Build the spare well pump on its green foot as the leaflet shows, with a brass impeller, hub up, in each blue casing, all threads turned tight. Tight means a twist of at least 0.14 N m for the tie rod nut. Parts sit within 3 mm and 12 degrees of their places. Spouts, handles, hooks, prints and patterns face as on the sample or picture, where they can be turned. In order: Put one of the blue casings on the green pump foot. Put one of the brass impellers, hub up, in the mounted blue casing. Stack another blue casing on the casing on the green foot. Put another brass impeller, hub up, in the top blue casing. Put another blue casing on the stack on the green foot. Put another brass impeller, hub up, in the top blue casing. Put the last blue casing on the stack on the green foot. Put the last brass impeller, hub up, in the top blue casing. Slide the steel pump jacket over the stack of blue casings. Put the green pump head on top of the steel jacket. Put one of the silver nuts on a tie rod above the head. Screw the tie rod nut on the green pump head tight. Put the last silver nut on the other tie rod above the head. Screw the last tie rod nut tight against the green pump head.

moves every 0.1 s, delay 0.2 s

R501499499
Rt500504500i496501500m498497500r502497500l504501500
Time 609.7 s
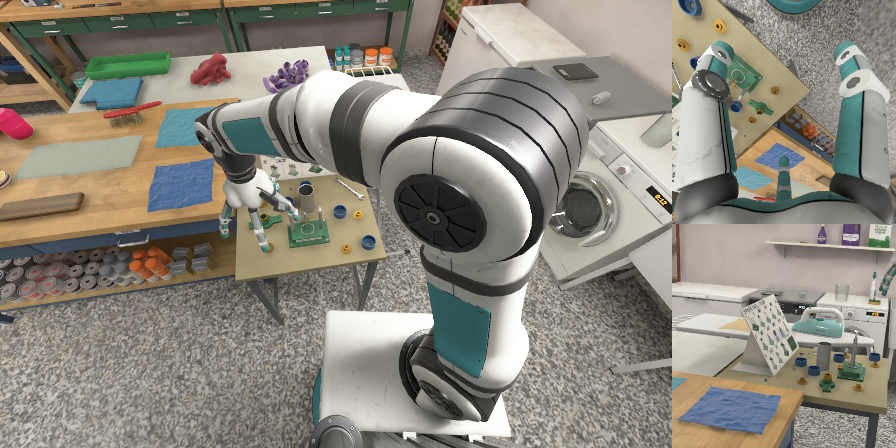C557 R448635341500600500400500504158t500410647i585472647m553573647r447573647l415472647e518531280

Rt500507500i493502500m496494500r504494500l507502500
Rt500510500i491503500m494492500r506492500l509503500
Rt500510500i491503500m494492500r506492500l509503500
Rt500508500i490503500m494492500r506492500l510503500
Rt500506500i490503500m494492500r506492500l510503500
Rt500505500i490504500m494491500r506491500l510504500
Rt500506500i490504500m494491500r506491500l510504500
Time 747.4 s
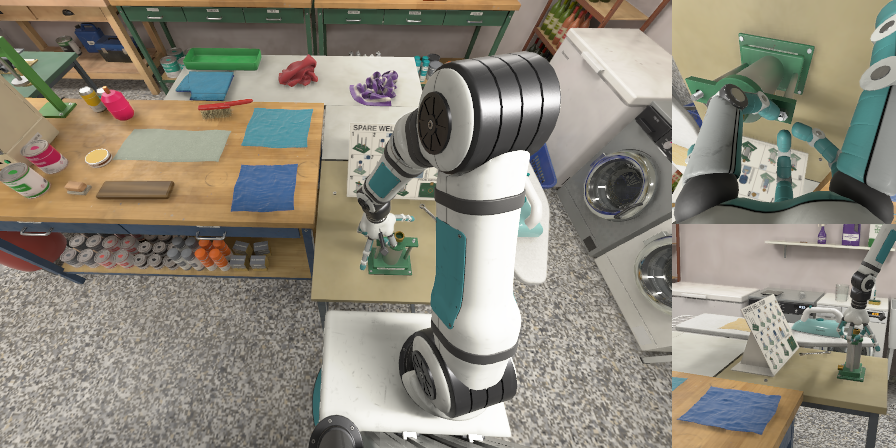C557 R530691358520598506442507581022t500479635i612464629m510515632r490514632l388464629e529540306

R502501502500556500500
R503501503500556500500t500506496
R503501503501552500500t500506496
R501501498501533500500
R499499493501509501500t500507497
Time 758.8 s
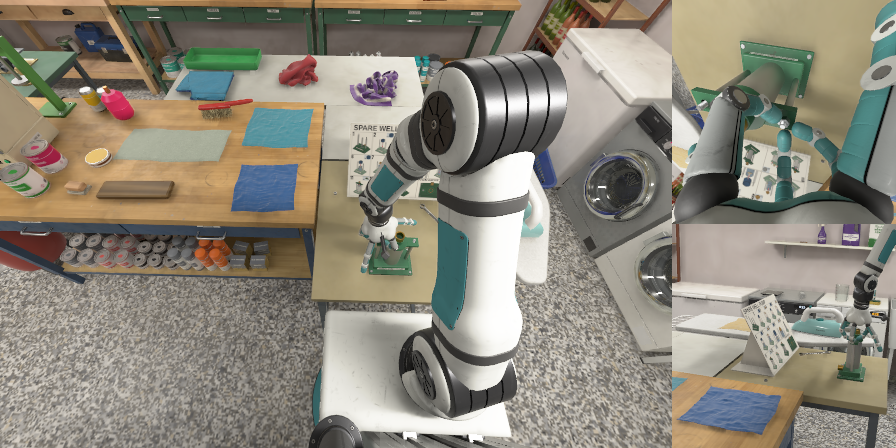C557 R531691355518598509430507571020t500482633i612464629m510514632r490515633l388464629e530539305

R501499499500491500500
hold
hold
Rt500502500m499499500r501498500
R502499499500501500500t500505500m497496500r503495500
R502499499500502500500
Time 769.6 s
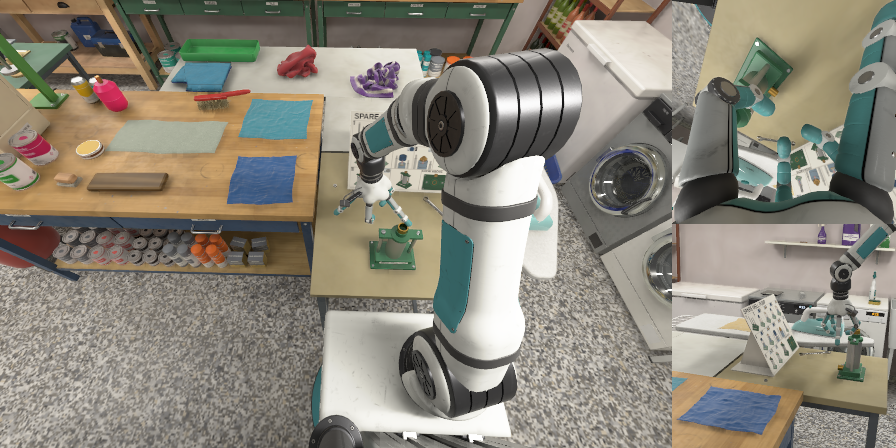C557 R523670372516598493534501594043t500470633i612464630m517524633r483524633l391464633e531538302

R482508539504518502500
R482509540504517502500l497499498
R482510540505517502500
R483510539505517502500l497499497
R483510539504517502500
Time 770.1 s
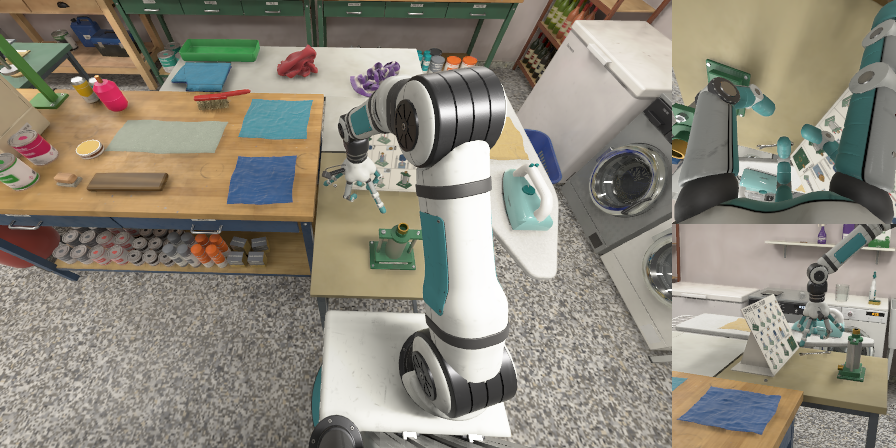C557 R513674393512599496562496578043t500470633i612464630m517524633r483524633l390464632e527549316

R483510539504518502500
R482511540504518502500
R482511539504517502500
R482510539503517502500
R483511538503517503500
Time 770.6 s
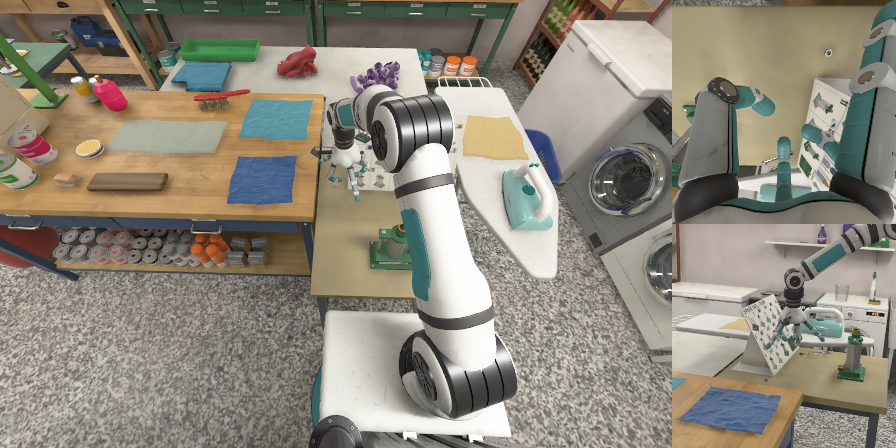C557 R503680415509600499584494553043t500470633i612464630m517524633r483524633l388463630e522565329

R485516535503516503500
R487522531503514502500
R491529520502509501500
R496535509502504501500
R500534502
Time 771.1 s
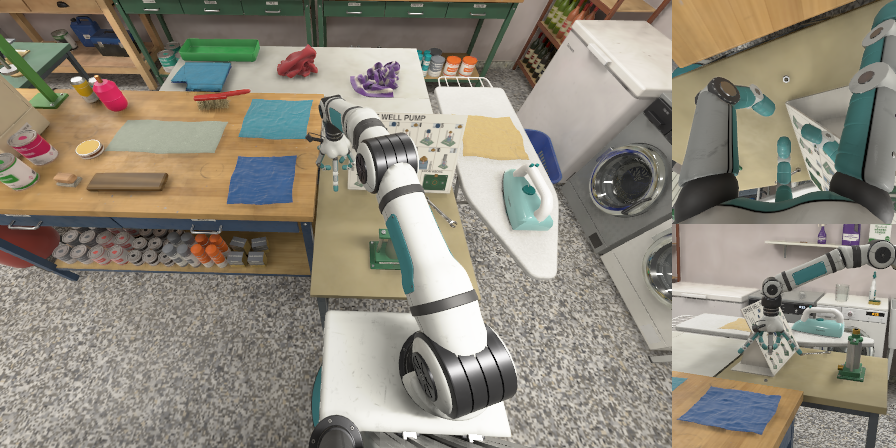C558 R495690434505600500596495527043t500470633i612464630m517524633r483524633l388463630e518591340

R501530499
R501523498
R501516499
R501508499
R501502499
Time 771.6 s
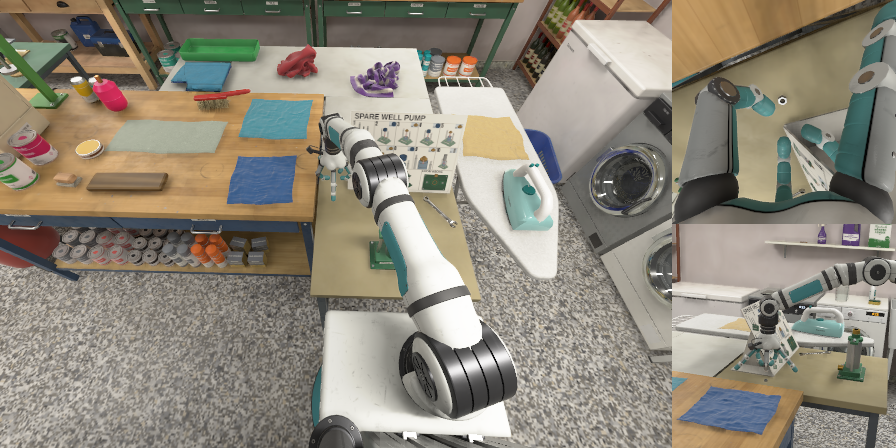C558 R494705435505600501597495525043t500470633i612464630m517524633r483524633l388463630e518606342

hold
hold
R501504498500500499500t500504500i501500499m498498500r502498500
R501510498500501498500t500506500m496495500r504495500
R500515497500502497500m497496500r503496500
R500516498501502498500t500505500m497496500r503496500
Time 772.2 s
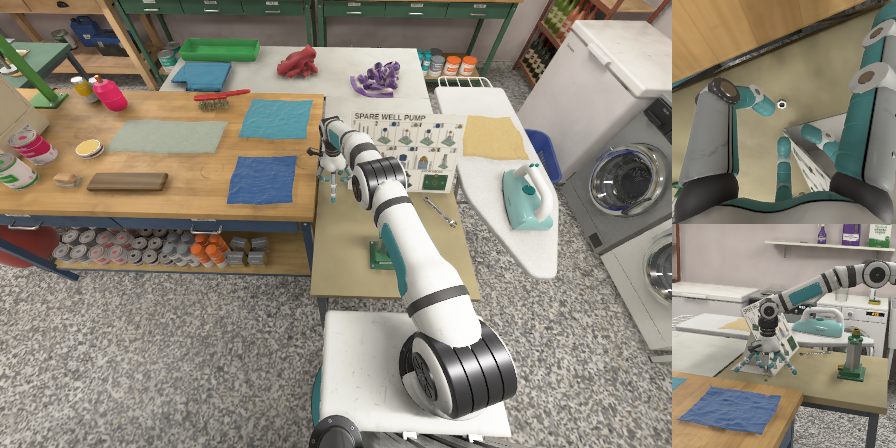C557 R494708436505600502597495525043t500471633i612464630m517524633r483524633l388463630e517609343

R501514498501501499500t500504500m497496500r503496500
R501511498t500504500m497496500r503496500
R501507499t500504497i501499499m497496497r503496497l501501501
R501505498t500501500i502499498m499499500r501499500l499500500
R501501499t500502498i501499499m498497498r502497498l501500500
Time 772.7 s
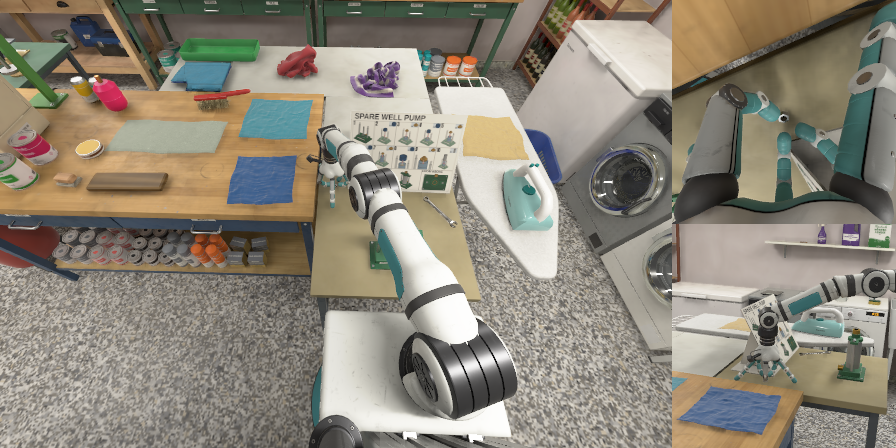C557 R494717435508600502597492522026t500479633i611464631m512517633r488517633l388463630e516617342

Rt500506496i498501502m496494496r504494496l504501504
Rt500500501i501500499m500500501r499500501l499500499
Rr498502502
Rt500496503l497499497
hold
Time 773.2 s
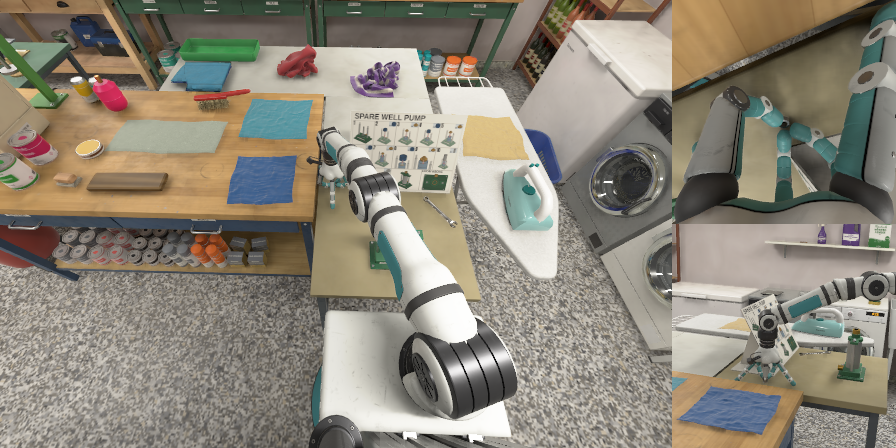C557 R494718435508600502597492523015t500485629i611464631m509512630r491512630l390464632e516619342

Ri502499497
R501500498
Ri503499497
hold
hold
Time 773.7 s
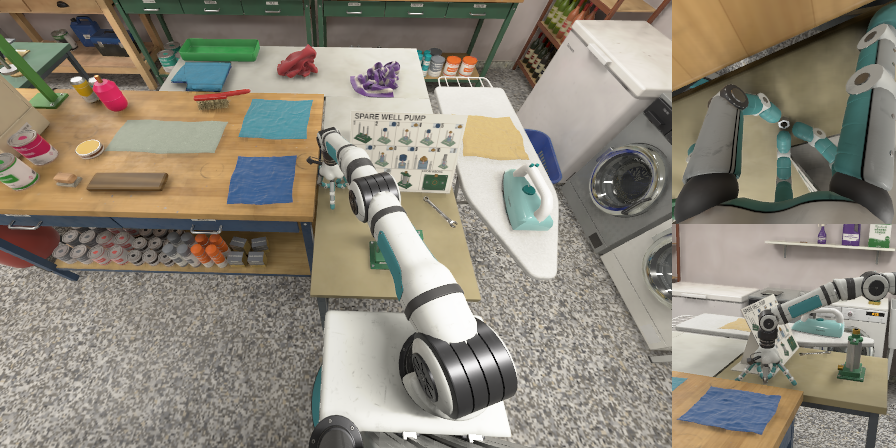C557 R494719435508600502597492523022t500481632i610464632m511515633r489515632l388464629e516620342

hold
hold
hold
R502498498
hold
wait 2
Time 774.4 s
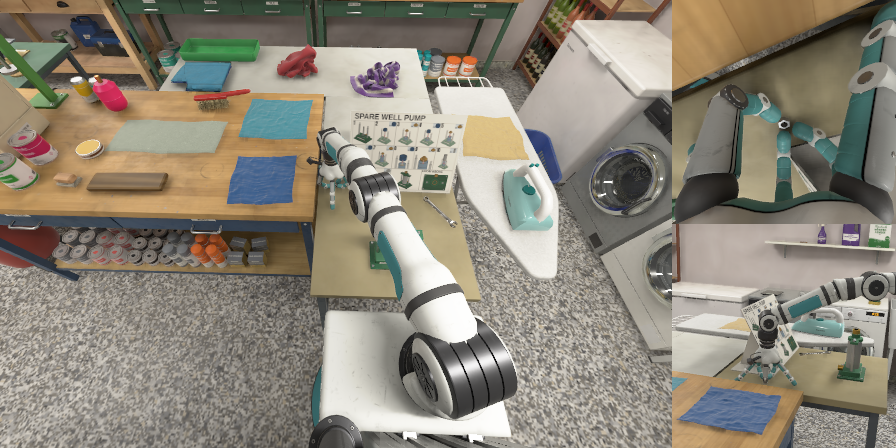C557 R494719435508600502597492523022t500481632i612464630m511515633r489515632l388463629e516620342

R501499498t500503500i501500499m498497500r502498500
R501500498t500505500m497496500r503496500
Rm497496500
Rt500505500m497496499r503496500
Rt500503500m499499499r501498500
Rt500502499m499498499r501499499l501500501
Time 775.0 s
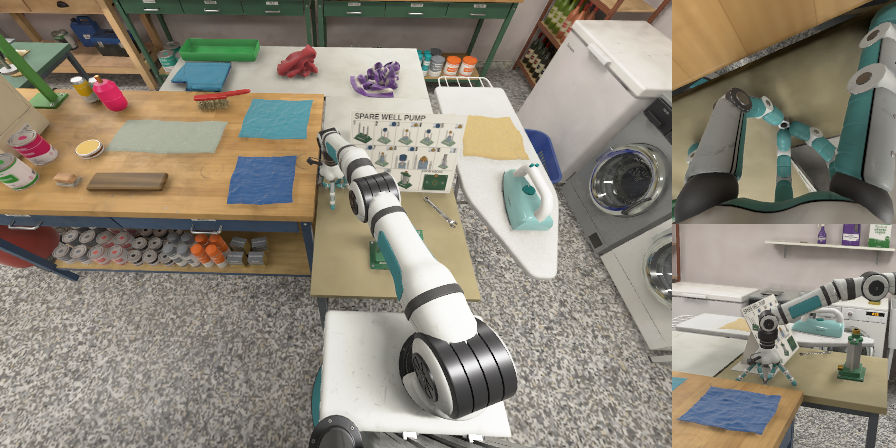C557 R494719435508600502597492523013t500485632i611464631m508511633r491512632l388463629e516620342

Rt500503497i499500501m498497497r502497497l505502504
Rt500504496i495501504m497496496r503496496l506502505
R501497498t500501499i494502505m498498499r501498499l506502505
R501489498t500501499l506502505
R501478498t500502499i495502504m498498499r502498499l506502505
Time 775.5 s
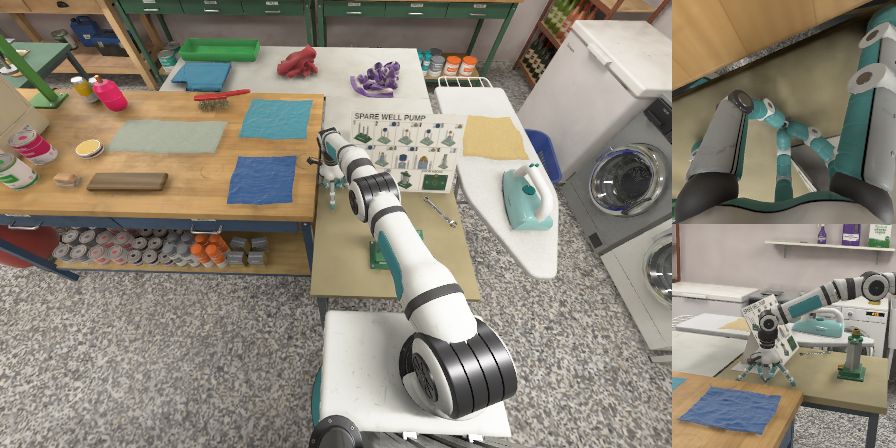C557 R494719435508600502597492523009t500488631i609465633m507510632r492511632l391465632e516620342

R501464499t500503498i496501503r503497498l506502505
R502454498t500504497i496501503m497497497r503497497l506502504
R504449495500498500500i495501503l506502504
R507450490500495500500r503496497
R514462481499490500500i496501502l505501503
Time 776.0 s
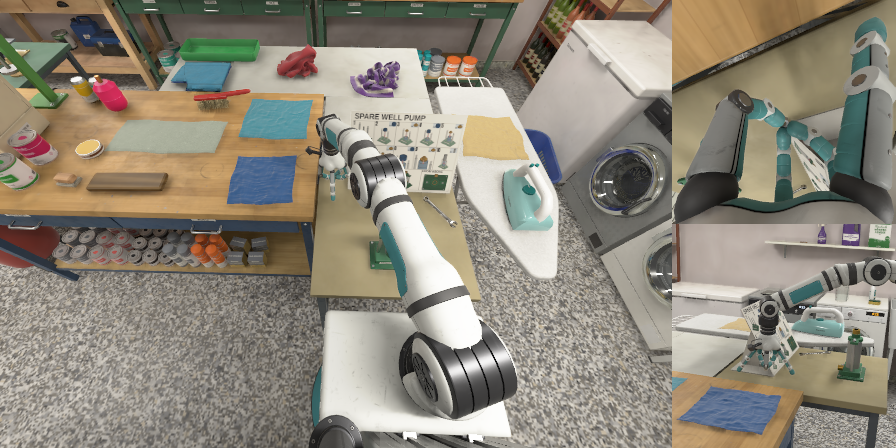C558 R494703435508600502597492523009t500488632i602467639m507509632r492510632l400468640e516606342

R521475473499485500500i495502503
R525484469499482501500i495502503
R525486469499482501500
R525487469499482500500i497501502l502501501
R524488469499482500500
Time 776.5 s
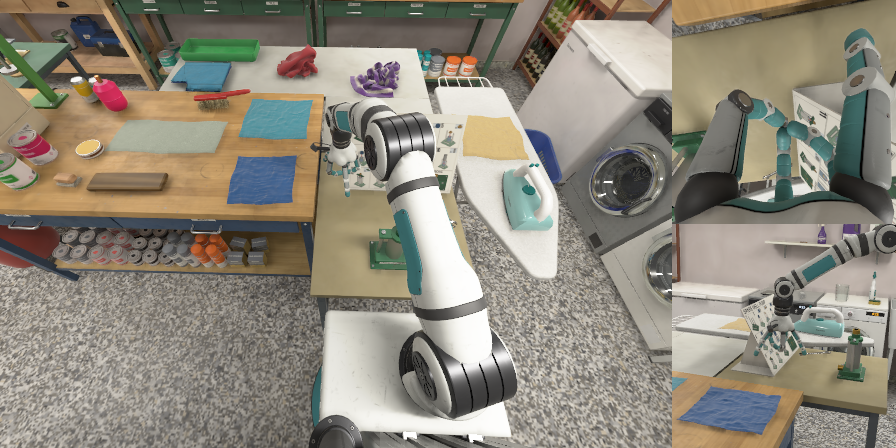C557 R503688423506600504589493546009t500488632i594469643m507509632r492510632l406469643e521577336

R524488469499482501500
R524488469499482501500
R525487470499482500500i500500499l502501501
R524487470499482500500
R524488469499482500500i499500500m496497497r504496496
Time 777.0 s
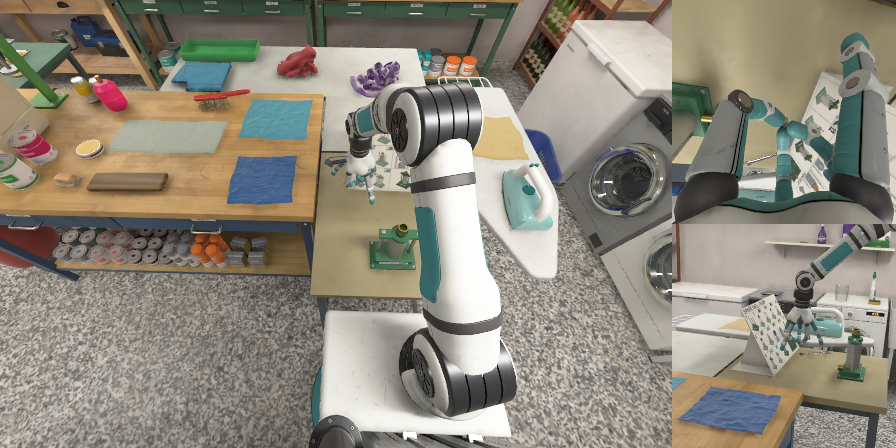C557 R515682407504600505568494573009t500488632i592470644m507509632r492510632l407470644e528558326

R524488469500482500500i497501501l501500500
R525488470500482500500
R524487470500482500500i498501501l502500500
R524488469500483500500
R524488469500483500500
